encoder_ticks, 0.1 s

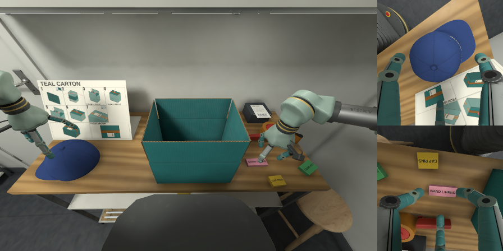R joints 102 62 -110 119 -119 95 139, 416 -319 897, 0 -1 -100, 38 93 -1, 73, tips 0 -45 147, 38 22 147, -38 23 147. L joints 120 73 -123 88 -115 105 70, 442 529 956, 0 0 -100, 0 100 0, 142, tips 0 82 147, 71 -41 147, -71 -41 147. Torso joints 330. Base. Head 0 45. Camera 106 1 1367, 71 0 -71, 0 -100 0
3210,2755,800,3400,699,3134,3633,73,0,-45,147,38,22,147,-38,23,147,3415,2882,654,3054,743,3241,2840,142,0,82,147,71,-41,147,-71,-41,147,330,0,0,2048,2048,2556

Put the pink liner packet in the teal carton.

3146,2741,803,3387,675,3084,3703,74,0,-45,147,38,22,147,-38,22,147,3415,2881,654,3054,744,3240,2840,142,0,82,147,71,-41,147,-71,-41,147,330,0,0,2048,2046,2557
